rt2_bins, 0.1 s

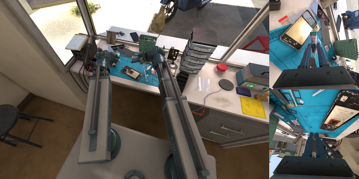R 627 226 66, 23 71 -67, -97 23 -10, 8. L 618 348 57, 71 3 -70, 67 -34 66, 20. Camera 27 22 672, 51 16 -84, 31 -95 0

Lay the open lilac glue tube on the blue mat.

0 130 125 121 118 136 125 237 129 127 126 140 132 122 217
